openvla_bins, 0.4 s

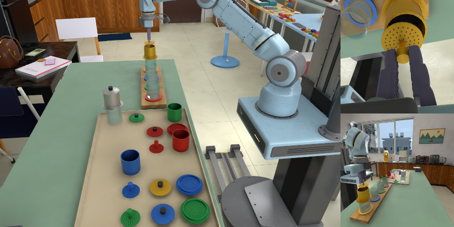R -105 -382 1346, 0 84 54, -9 -54 84, 12. Base. Camera 1428, 0 -84 -54

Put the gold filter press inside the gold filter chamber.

128 131 134 128 128 128 1 128 128 128
